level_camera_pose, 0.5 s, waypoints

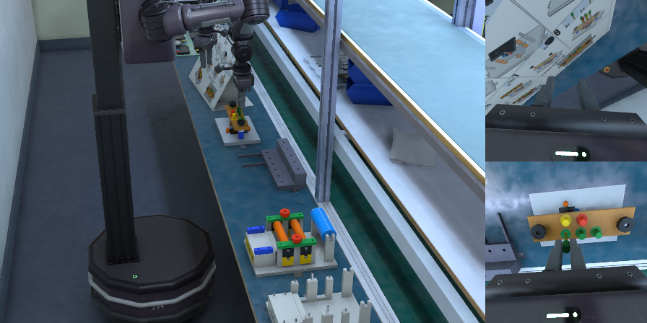R -5 1106 2478, 0 100 0, -19 0 98, 12. L -152 1081 2837, 0 100 0, -48 0 -88, 37. Base. Camera 1238, 0 48 88, 100 0 0
R499776869500600500481500598012 L462770959500600500452500412037 B500500500

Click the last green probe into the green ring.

R499783869500600500481500598000
